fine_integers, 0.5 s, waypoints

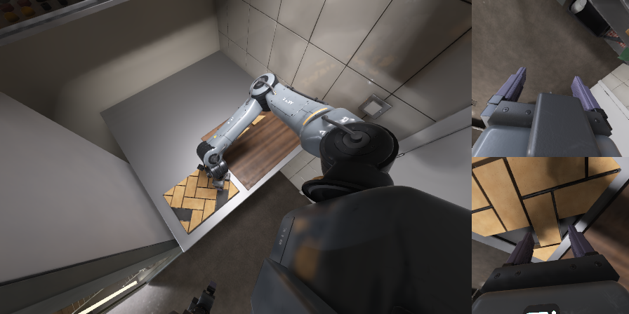R 337 -200 55, 0 0 -100, 30 -96 0, 69. L 170 250 37, 0 0 -100, 0 -100 0, 94. Base. Head -64 67. Camera 185 -52 842, 17 -35 -92, -90 -43 0
33728,-19993,5547,31045,4693,47,6869,17001,25004,3689,31416,-1,5,9400,0,0,0,-11210,11698

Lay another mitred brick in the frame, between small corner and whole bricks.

35243,-29665,6852,30843,-5802,36,6912,16963,24954,3671,31415,-8,2,9400,0,0,4,-11195,11697
